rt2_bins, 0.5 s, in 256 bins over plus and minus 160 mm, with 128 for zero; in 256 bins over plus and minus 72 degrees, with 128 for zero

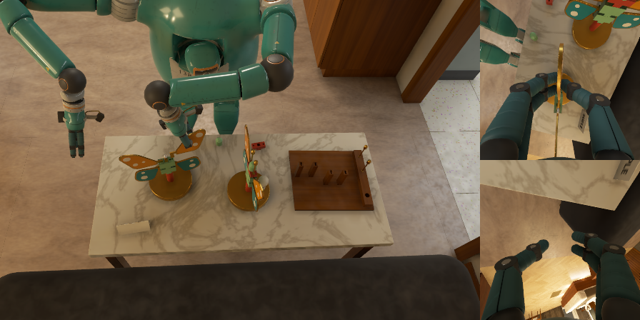R 429 -358 153, 41 -12 -91, 86 40 33, 35, tips 0 -26 145, 12 26 147, -12 25 147. L 412 1 236, -9 24 -97, 93 38 0, 0, tips 0 7 145, 12 -8 146, -12 -8 146. Base. Camera 1024 142 1193, -50 2 -86, -7 100 6

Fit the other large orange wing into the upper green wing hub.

0 128 128 128 128 128 128 185 128 128 128 128 128 128 128 128 128 132 126 119 124 133 129 255 128 128 128 128 128 128 128 128 128 128 128 128
